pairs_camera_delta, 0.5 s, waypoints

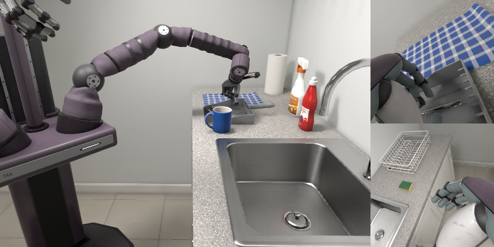R -248 -220 523, 67 47 57, 12 69 -72, 114, tips 15 -24 137, 21 109 141, 4 109 141, -13 110 136, -28 111 118. L 245 -102 1348, 5 89 45, 17 44 -88, 13, tips 16 -21 122, 16 -63 122, 7 -35 80, -9 -32 70, -22 -32 62. Camera 1383, -1 -92 -39

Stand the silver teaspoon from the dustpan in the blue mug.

L: position x=-1 y=+9 z=+10 rotation rx=+0.2 ry=-0.8 rz=-0.4 grip=-1 thumb thumb_x=+0 thumb_y=-1 thumb_z=+0 index index_x=+0 index_y=+0 index_z=+0 middle middle_x=+0 middle_y=+0 middle_z=+0 ring ring_x=+0 ring_y=+0 ring_z=+0 little little_x=+0 little_y=+0 little_z=+0
